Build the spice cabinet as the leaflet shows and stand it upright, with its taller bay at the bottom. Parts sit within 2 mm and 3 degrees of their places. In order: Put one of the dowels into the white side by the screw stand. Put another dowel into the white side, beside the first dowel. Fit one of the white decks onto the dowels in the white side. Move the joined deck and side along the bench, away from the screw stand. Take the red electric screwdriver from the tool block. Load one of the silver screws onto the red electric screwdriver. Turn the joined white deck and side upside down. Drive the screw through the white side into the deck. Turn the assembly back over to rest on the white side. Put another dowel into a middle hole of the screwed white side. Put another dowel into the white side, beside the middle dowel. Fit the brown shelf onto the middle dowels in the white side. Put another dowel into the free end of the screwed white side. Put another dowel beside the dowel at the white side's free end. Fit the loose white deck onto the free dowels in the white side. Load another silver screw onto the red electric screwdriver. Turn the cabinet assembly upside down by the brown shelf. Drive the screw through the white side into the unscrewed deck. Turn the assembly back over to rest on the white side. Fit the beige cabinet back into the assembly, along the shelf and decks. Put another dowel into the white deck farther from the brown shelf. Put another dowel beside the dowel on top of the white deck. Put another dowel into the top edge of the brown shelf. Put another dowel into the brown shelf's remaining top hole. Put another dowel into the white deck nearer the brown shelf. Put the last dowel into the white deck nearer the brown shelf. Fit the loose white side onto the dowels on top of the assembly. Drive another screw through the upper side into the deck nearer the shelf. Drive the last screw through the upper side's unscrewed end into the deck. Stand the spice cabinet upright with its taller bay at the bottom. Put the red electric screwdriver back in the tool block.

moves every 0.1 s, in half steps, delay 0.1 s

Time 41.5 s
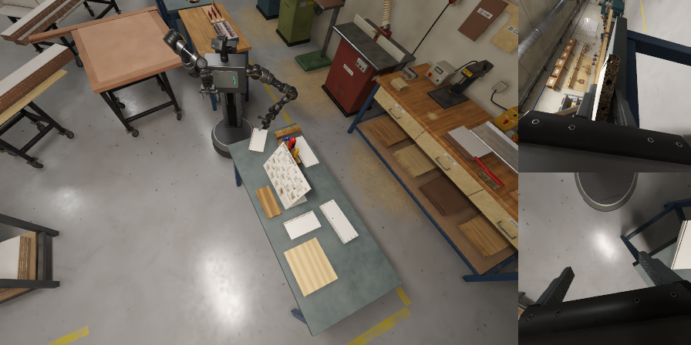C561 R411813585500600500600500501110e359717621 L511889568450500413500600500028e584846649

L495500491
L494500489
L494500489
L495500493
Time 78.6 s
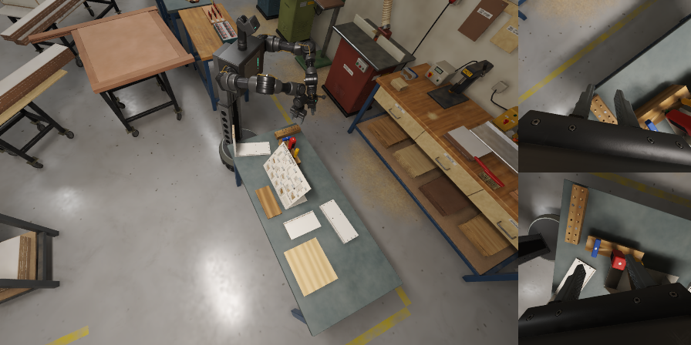C561 R579809522508600505570498428068e516713507 L620821567530594487458500409035e595734632

R495592444496560510500e520586479
R488590444496558510500
R486584450496554510500
R486568460497544508500
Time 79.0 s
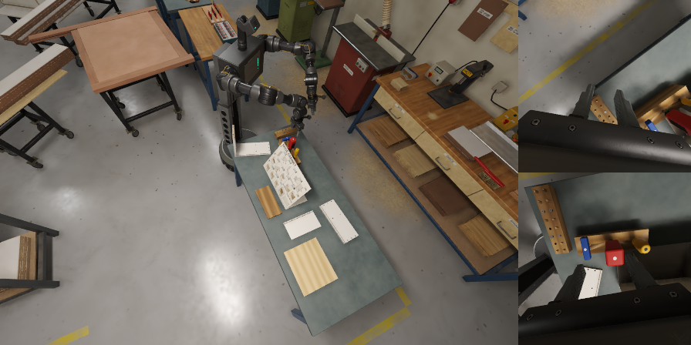C561 R577827511501600501537501407068e520729504 L620821566530594487458501409035e595734632

R491548471496532506500
R494524485
R496510495498506501500
hold
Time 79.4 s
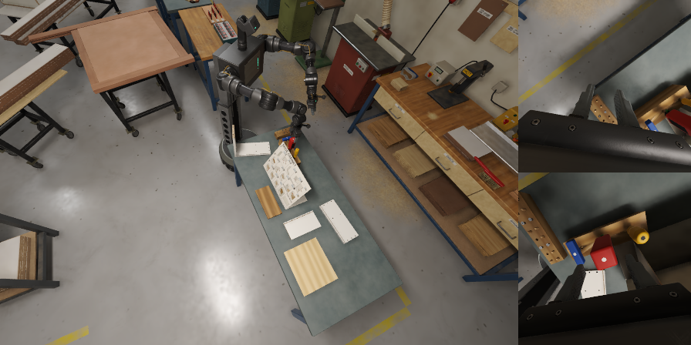C561 R576832509500600500527500404068e521735503 L620821566530594487458500409035e595734632

hold
R500498500
hold
hold
R500498500
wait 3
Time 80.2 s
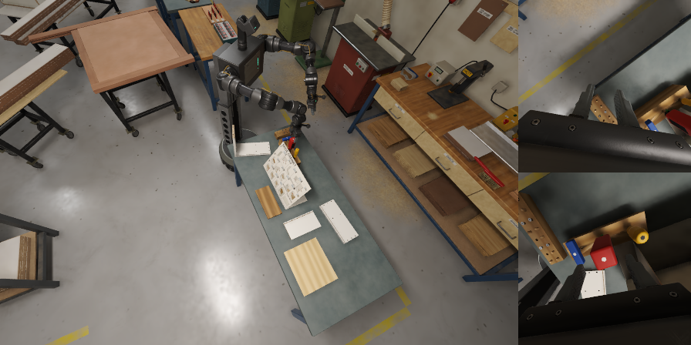C561 R576831508500600500527500404068e520734503 L620821566530594487458500409035e595734632

R503516503500490500500
R504536505502480499496
R502554504500482500500
R501560502500490500491
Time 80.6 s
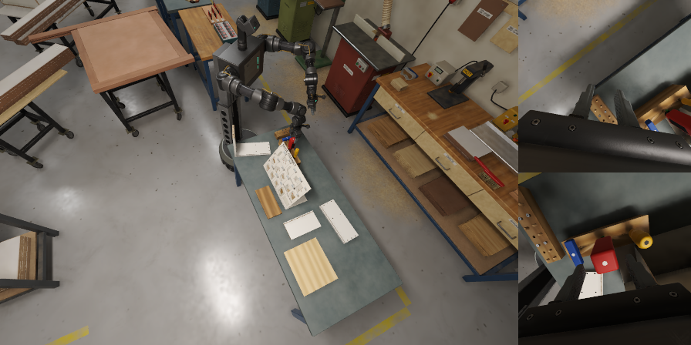C561 R577837509500600500536500407067e522738504 L620821567530594487458500409035e595734632

R500566500e508558503
R500566500500498500497e505564502
R498560501500500500500e505558502
R500548500
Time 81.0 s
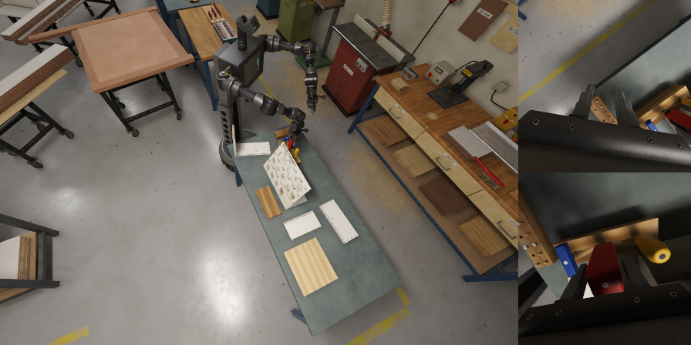C561 R577851509499600500537500407056e523749505 L620821566530594487458500409035e595734632

R500528500
hold
hold
R498500501500500500496
R500500500
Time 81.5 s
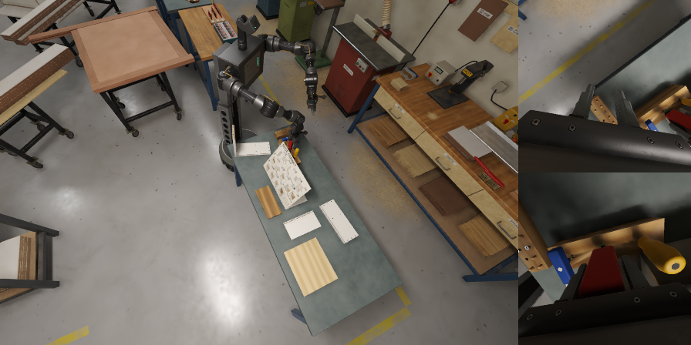C561 R577853509500600500537500407056e524752505 L620821567530594487458500409035e595734632

R500500500500500500460
R501500502500500500460
R499500503502500499490
R499500503502500499490
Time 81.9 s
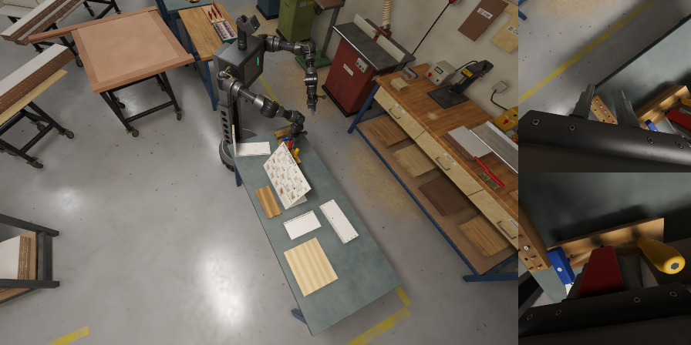C561 R577853509500600500537500407042e524752506 L620821566530594487458501409035e595734632

R499500503502500499490
hold
hold
R501500502
hold
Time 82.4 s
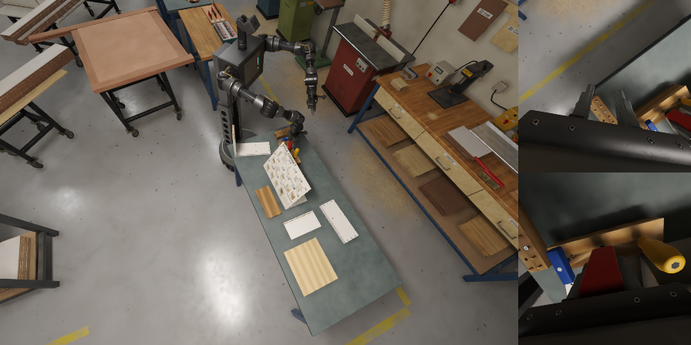C561 R577853509500600500537500407042e524752505 L620821566530594487458501409035e595734632

hold
R501476502 L505496535503500503500
R501452502 L511492571507500506500
R501432502 L514486609508500510500
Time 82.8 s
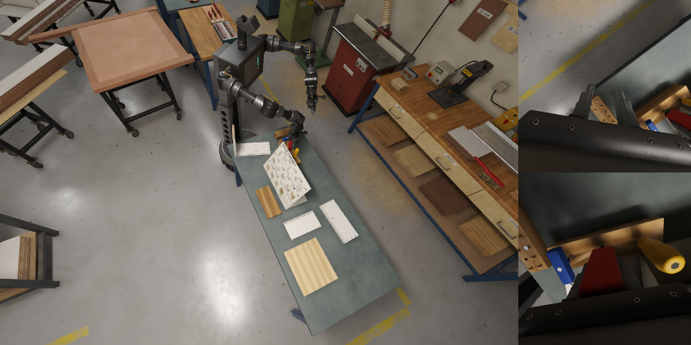C561 R577852509500600500537500407042e523750505 L621821570529595488458502409035e597733637

R499428503 L509484628508500514500
R499428503 L500484638509500516500
R500430500 L492488639509500518500
R499424498 L478490636510500520500
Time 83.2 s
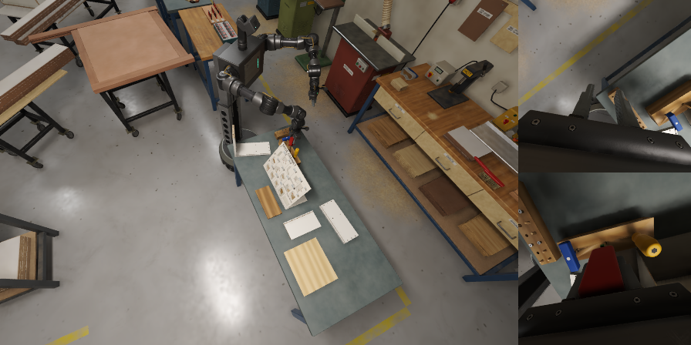C561 R577838509500600500537500407042e521740503 L622818595521598493458503409035e604729659

R498414496 L469490631508498520500e506478612
R494396496499498498500 L459492627508498520500e497468605
R490382496500496496500 L454492616506500521500e493472594
R486372493500494494500 L457494591505500517500e493484578
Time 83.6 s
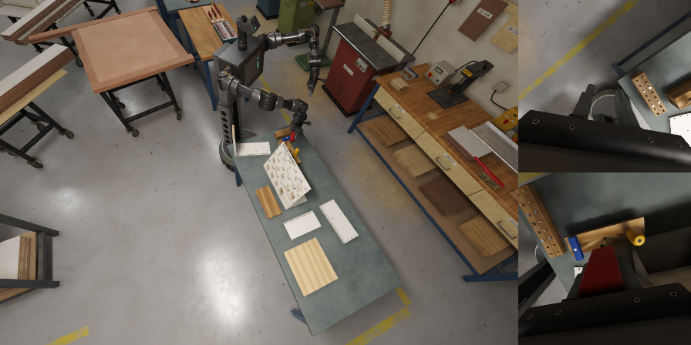C561 R576817508502600500539500408042e517728501 L615817623506600499458501409035e604725680

R484370492501494493500 L467496561503500514500
R485370491501494493500 L482498531
R486372493501494493500e457412507
R481376508500494494500e455408516 L500500500
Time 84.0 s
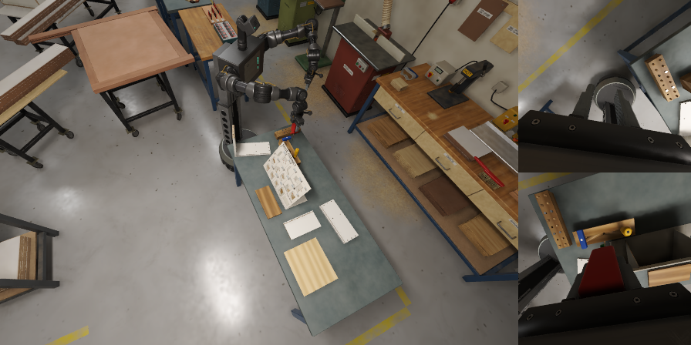C561 R573795507506600501542498409042e508711499 L611816631500600500458500409035e603724687

R474380532500494494500e453414517
R467402567500496496500e457428515
R464428597502496495500e463436520
R462466615e478456520
